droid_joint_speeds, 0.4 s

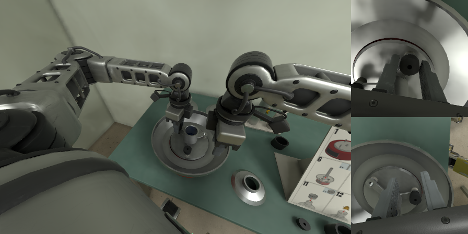R joints 91 6 -85 105 -87 95 167, 323 54 198, 0 0 -100, -93 -37 0, 34. L joints 84 58 -90 123 -95 88 163, 364 211 134, 0 0 -100, 99 13 0, 31. Torso joints 338. Base. Head 35 45. Camera 107 47 494, 58 41 -71, 57 -82 0

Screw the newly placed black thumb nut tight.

[0.00, 0.00, 0.00, 0.00, 0.00, 0.00, 0.00, 0.69, 0.00, 0.00, 0.00, 0.00, 0.00, 0.00, -0.01, 1.00, 0.000, 0.000, 0.000, 0.000, 0.00, 0.00]
